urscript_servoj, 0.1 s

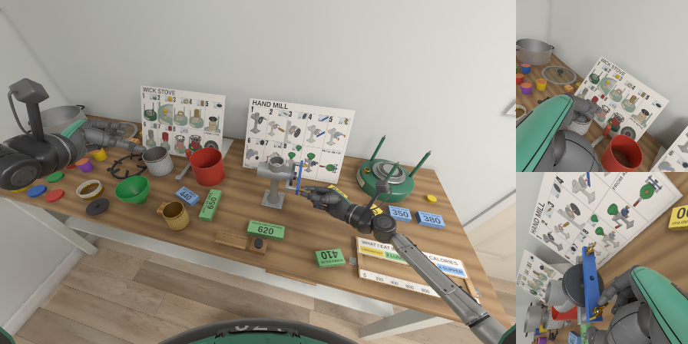R joints -6 38 -16 99 102 -24 42, 467 -147 165, 26 96 1, 84 -23 -50, 18, tips 15 24 124, 16 71 126, 7 44 75, -10 40 66, -21 39 60. L joints -16 53 20 134 37 -56 94, 469 302 367, 58 -58 -57, -71 -70 -1, 96, tips 15 12 123, 21 -106 124, 4 -106 125, -13 -107 122, -28 -104 102. Torso joints 448. Base. Head 0 46. Camera 81 0 649, 70 0 -72, 0 -100 0
servoj([-0.1121, 0.6706, -0.2864, 1.7309, 1.7806, -0.4130, 0.7364]) # right
rq_move(207) # right
set_thumb([0.015, 0.024, 0.124]) # right
set_index([0.016, 0.071, 0.126]) # right
set_middle([0.007, 0.044, 0.075]) # right
set_ring([-0.010, 0.040, 0.066]) # right
set_little([-0.021, 0.039, 0.060]) # right
servoj([-0.2793, 0.9282, 0.3493, 2.3442, 0.6467, -0.9763, 1.6387]) # left
rq_move(0) # left
set_thumb([0.015, 0.012, 0.123]) # left
set_index([0.021, -0.106, 0.124]) # left
set_middle([0.004, -0.106, 0.125]) # left
set_ring([-0.013, -0.107, 0.122]) # left
set_little([-0.028, -0.104, 0.102]) # left
set_torso([0.448])
set_base([0.000, 0.000, 0.0000])
set_head([-0.0023, 0.7982])

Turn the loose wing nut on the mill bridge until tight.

servoj([-0.1503, 0.6665, -0.2804, 1.7463, 1.7917, -0.4036, 0.7080]) # right
rq_move(202) # right
set_index([0.014, 0.074, 0.126]) # right
set_ring([-0.010, 0.041, 0.066]) # right
set_little([-0.022, 0.039, 0.059]) # right
servoj([-0.2813, 0.9271, 0.3507, 2.3454, 0.6465, -0.9763, 1.6383]) # left
set_base([0.000, 0.000, -0.0005])
